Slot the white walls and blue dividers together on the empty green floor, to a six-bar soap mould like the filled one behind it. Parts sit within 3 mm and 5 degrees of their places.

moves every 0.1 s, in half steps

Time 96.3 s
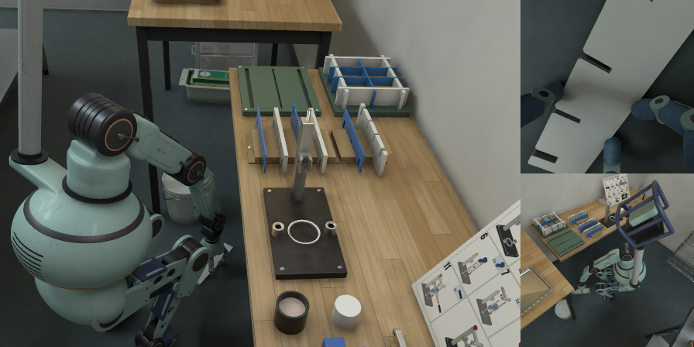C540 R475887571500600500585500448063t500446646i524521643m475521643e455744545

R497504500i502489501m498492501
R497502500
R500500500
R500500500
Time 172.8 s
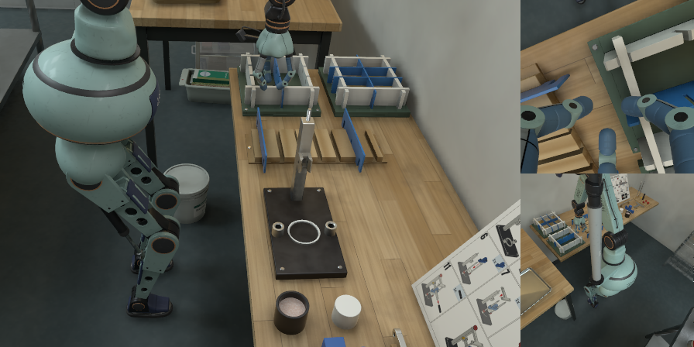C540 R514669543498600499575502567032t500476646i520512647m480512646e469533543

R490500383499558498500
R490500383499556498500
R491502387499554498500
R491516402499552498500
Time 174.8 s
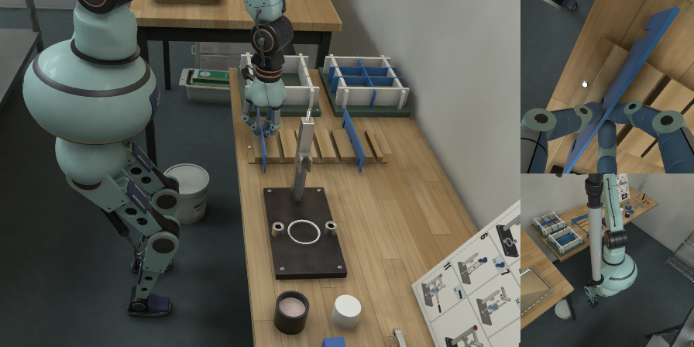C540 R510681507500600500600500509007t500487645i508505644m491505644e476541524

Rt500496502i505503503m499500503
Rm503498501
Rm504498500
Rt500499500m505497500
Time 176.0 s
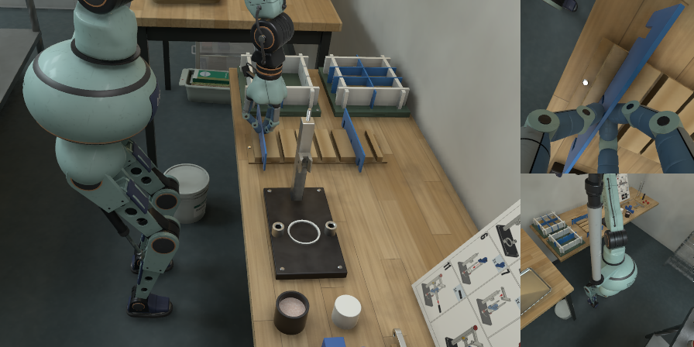C540 R510677507500600500600500509000t500489645i508503644m498502645e473538525

R501406522500492500500
R504416542498482501500
R509452568498464501500
R513486590501448502500
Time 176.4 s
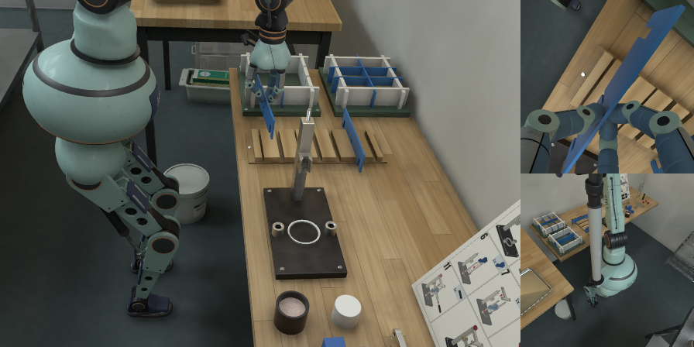C540 R511660515500600499597500524000t500489645i508504644m498502645e462529533

R514500599501442502500
R514502599501442502500
R513504600501442502500
R513504600502442499500
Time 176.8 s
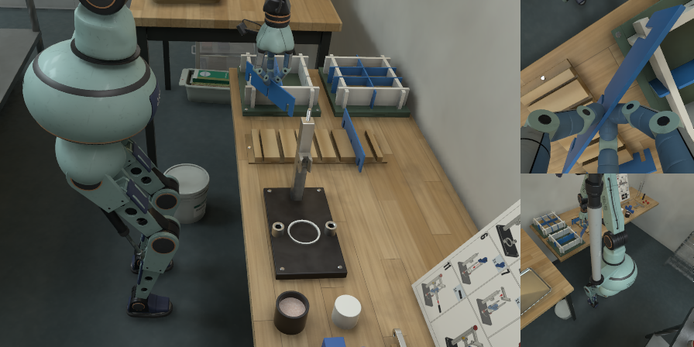C540 R514661537499600499578501562000t500489645i508504644m498502645e463529541

R513502600502442499500
R511502599501444502500
R513502600501444502500
R513502600503442500500
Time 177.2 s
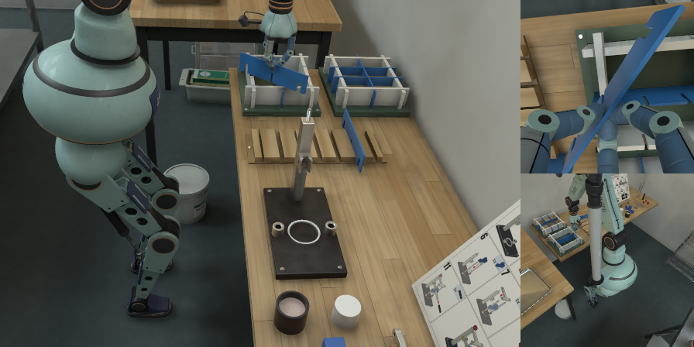C540 R516661559499600499544501590000t500489645i508504644m498502645e464530550

R511502599503442500500
R510502597500444500500
R511502592500448500500
R510502580503454500500
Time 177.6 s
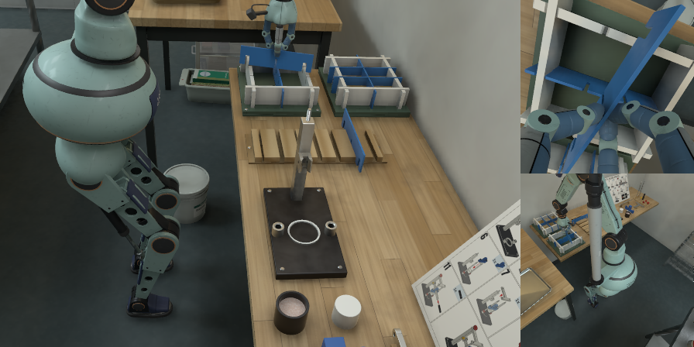C540 R519662580499600498503502600000t500489645i508504644m498502645e467533559

R507502547503472500500
R502500516
hold
hold
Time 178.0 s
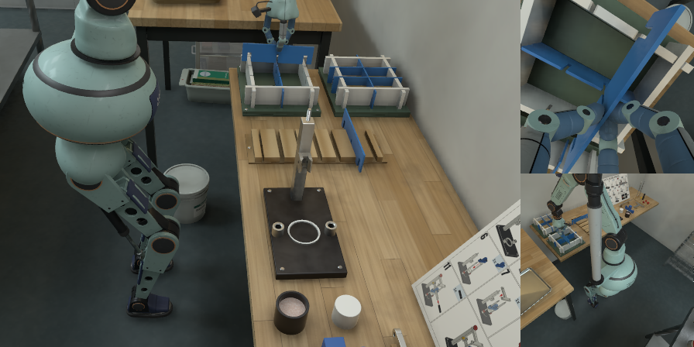C540 R519662586499600499491501600000t500489645i508504644m498502645e468535561

hold
hold
R502504499502500496500
R504506499504498495500
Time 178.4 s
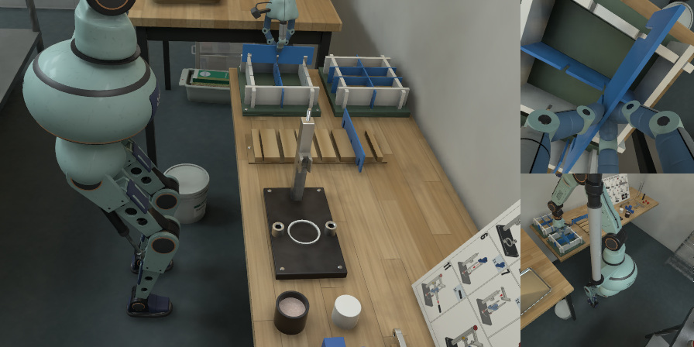C540 R520662586501600500491500600000t500489645i508504644m498502645e468534561

R504508499504498495500
R502510499
R500512500
R498516501
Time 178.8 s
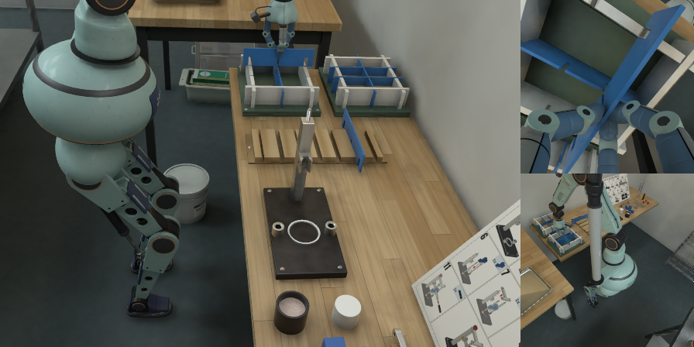C540 R520665586503600502490499600000t500489645i508504644m498502645e469535561

R498522501
R500524500
R500526500
R499532498
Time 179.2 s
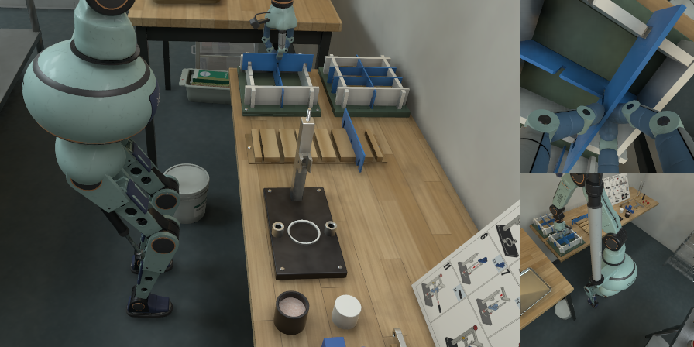C540 R520670586503600502490499600000t500489645i508504644m498503645e471537562

R500532500
R500526500
R502516499
hold
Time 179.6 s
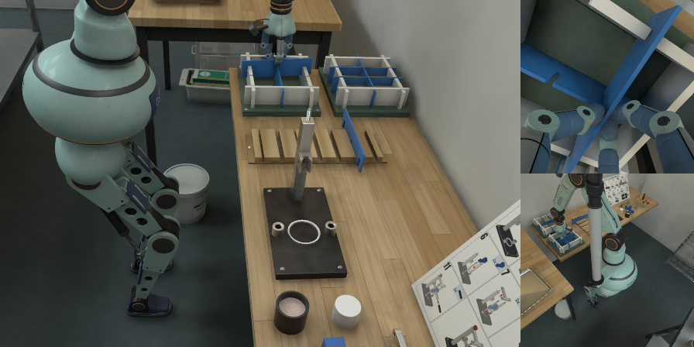C540 R519673586503600501490499600000t500489644i508504644m498503644e474540564

Ri472485477
hold
Rt500517490i478488484m521486482
R503504500t500506497i492496495m508495495
R502502499t500499500i501500500m499500500
Rt500497500i502501500m497501500
R504498499t500495500i503502500m496502500
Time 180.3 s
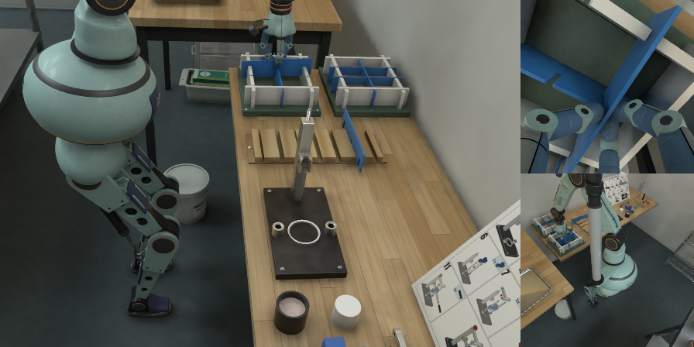C540 R519674586503600501490499600004t500487645i510505645m497505645e474540563

R519484498498502504500t500487501i508505500m482508500
R537470500496502505500t500489501i509505501m479509500
R553466501498502504500t500495501i507505501m484507501
R558468501498500501500i504503501m495502501
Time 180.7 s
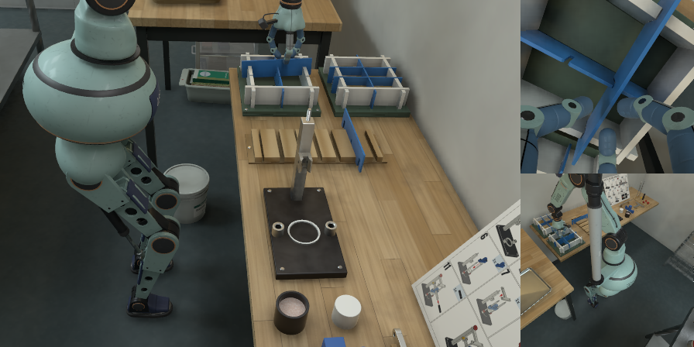C540 R527668586500600500491500600031t500476646i518510646m478512645e475540563

R552480493493500500500
R541496485487500500500t500500501m502499501
R523512488
R506520495496500498500
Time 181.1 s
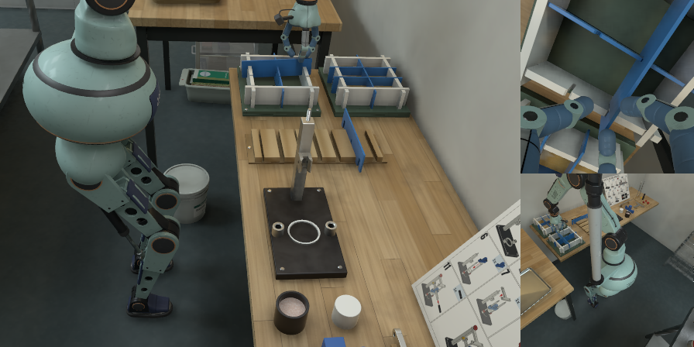C540 R535667584500600494491506599032t500476647i520512646m479512647e478544563

R500524500
R497526500
R497520500
hold
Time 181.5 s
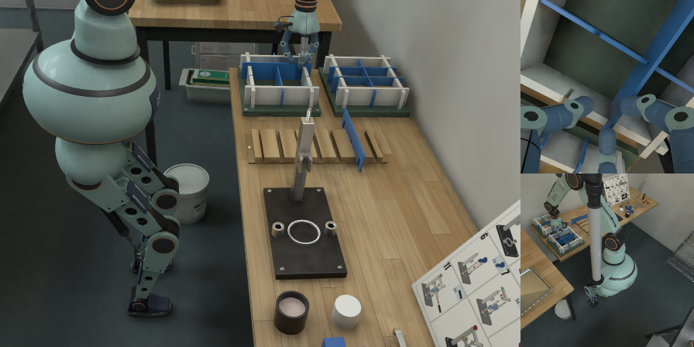C540 R535671583500600493491507599031t500476647i520512646m480512646e480546564

hold
hold
R472498499
R443494497
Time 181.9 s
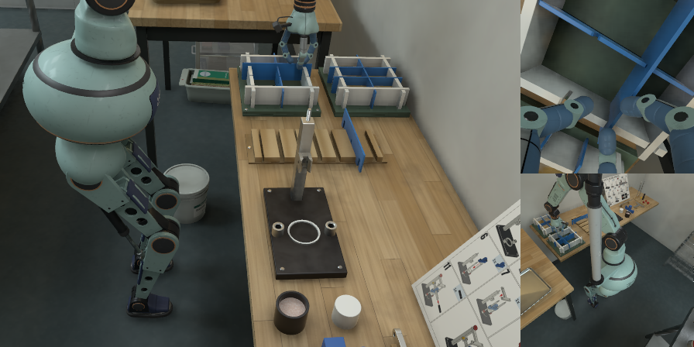C540 R533671583500600493491507599031t500476647i520512646m480512647e479545564

R429494495
R434500495
R459510495
R484520499
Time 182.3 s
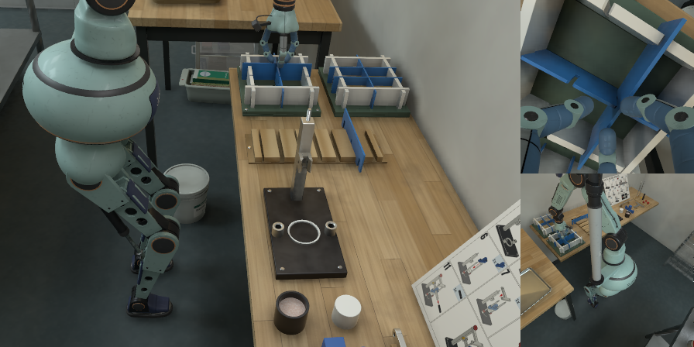C540 R520671582501600493491507599031t500476647i520512646m480512647e473539564

R498524501501500502500
R501522502
R499516498i501501501
hold
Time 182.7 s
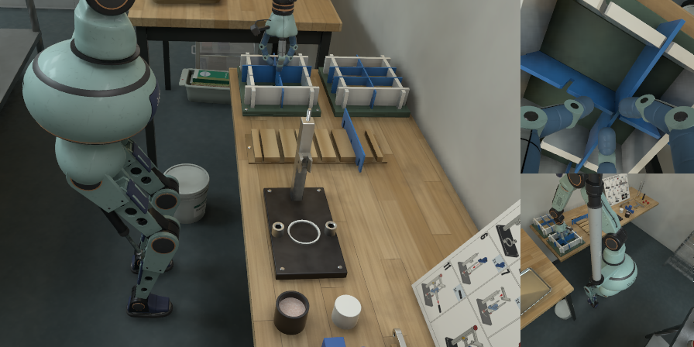C540 R520674583501600494491506599028t500477647i519510645m481510645e475541564

Ri503502502m497502502
Rt500499500i504502503
R502510496498502501500i504503503m496503503
R513490478498512501500
R531470454500526500500i505503503m495503503
